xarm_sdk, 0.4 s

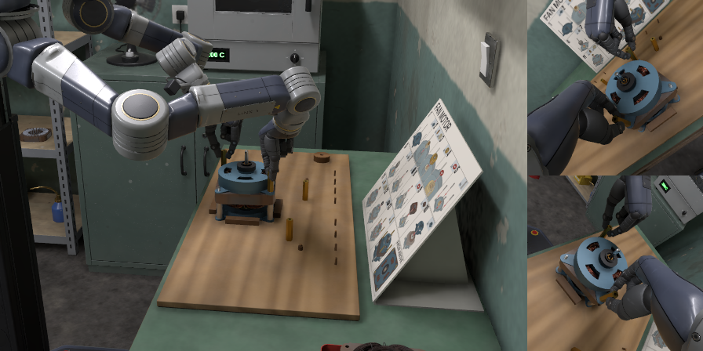R 547 -53 128, 0 -1 -100, -36 93 -1, 0, tips 15 36 124, 16 58 125, 6 45 63, -10 43 56, -22 42 51. L 431 52 128, 0 0 -100, -99 14 0, 0, tips 15 -36 124, 16 -57 125, 6 -45 63, -10 -43 56, -22 -42 51. Base. Camera 634 -1278 643, -8 92 -39, 100 9 2
right.set_servo_cartesian([547.0, -52.9, 127.8, -179.4, 0.0, -158.6])
right.set_gripper_position(0)
right.move_thumb(14.9, 36.4, 123.8)
right.move_index(15.9, 57.9, 124.7)
right.move_middle(6.3, 44.7, 62.6)
right.move_ring(-10.0, 42.6, 55.5)
right.move_little(-22.0, 41.6, 50.6)
left.set_servo_cartesian([430.8, 52.0, 127.9, 179.9, 0.3, -98.2])
left.set_gripper_position(2)
left.move_thumb(15.4, -36.1, 124.1)
left.move_index(15.9, -57.4, 125.2)
left.move_middle(6.1, -45.3, 63.1)
left.move_ring(-10.2, -42.7, 56.3)
left.move_little(-21.8, -41.5, 51.2)
base.move(0.0, 0.0, 0.0)

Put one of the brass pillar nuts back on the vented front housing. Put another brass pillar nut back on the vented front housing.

right.set_servo_cartesian([546.8, -54.1, 127.2, -180.0, 0.2, -200.3])
right.move_thumb(18.0, 51.5, 118.5)
right.move_index(18.9, 43.5, 119.0)
right.move_middle(6.3, 44.8, 62.6)
right.move_ring(-10.5, 42.1, 56.1)
right.move_little(-21.6, 41.6, 50.5)
left.set_servo_cartesian([431.1, 52.5, 126.4, 179.9, 0.2, -140.7])
left.set_gripper_position(4)
left.move_thumb(17.2, -52.2, 118.3)
left.move_index(18.7, -40.8, 118.6)
left.move_ring(-10.5, -42.2, 55.8)
left.move_little(-21.1, -40.7, 51.9)
base.move(0.0, -0.2, 0.0)
